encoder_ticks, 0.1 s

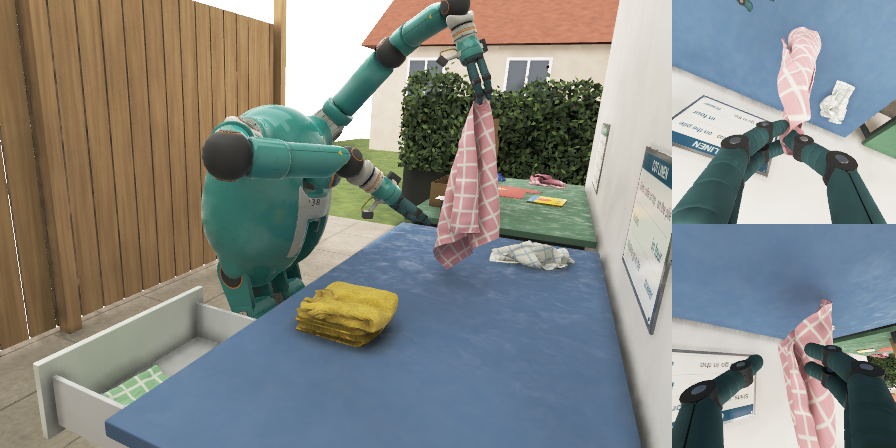R joints 73 76 -64 133 48 -40 -41, 475 -93 1025, 59 57 -57, -69 72 0, 45, tips 0 -32 145, 12 30 147, -12 30 147. L joints 147 36 -111 54 -53 86 152, 566 61 1319, 39 2 -92, -34 93 -13, 0, tips 0 7 145, 12 -2 147, -12 -4 144. Torso joints 477. Base. Camera 780 -1163 1290, -43 86 -26, 89 46 4
2878,2910,1319,3556,2596,1590,1583,45,0,-32,145,12,30,147,-12,30,147,3726,2462,782,2657,1443,3028,3777,0,0,7,145,12,-2,147,-12,-4,144,477,0,0,2048

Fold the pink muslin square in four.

2877,2910,1319,3556,2596,1590,1583,45,0,-32,145,12,30,147,-12,31,147,3726,2461,782,2657,1444,3028,3777,0,0,-17,131,12,19,136,-12,7,139,477,0,0,2048
